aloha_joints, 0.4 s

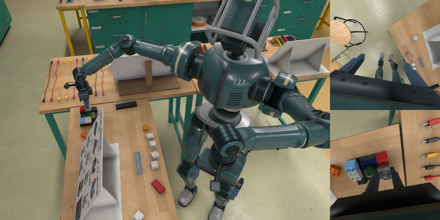R joints 47 90 -77 60 -74 64 10, 284 -707 64, 1 0 -100, -70 -72 0, 31. L joints 116 27 -101 73 -68 99 -135, 530 160 371, 0 0 -100, 0 -100 0, 110. Torso joints 490. Base. Camera 935 243 1044, -61 -39 -69, -55 84 1
[2.030, 0.478, -1.759, 1.268, -1.192, 1.720, -2.361, 1.00, 0.818, 1.577, -1.340, 1.051, -1.286, 1.117, 0.180, 0.28, 0.490, 0.000, 0.000, 0.000]

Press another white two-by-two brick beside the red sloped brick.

[2.030, 0.478, -1.759, 1.269, -1.192, 1.719, -2.361, 1.00, 0.819, 1.575, -1.338, 1.048, -1.290, 1.122, 0.180, 0.42, 0.490, 0.000, 0.000, 0.000]
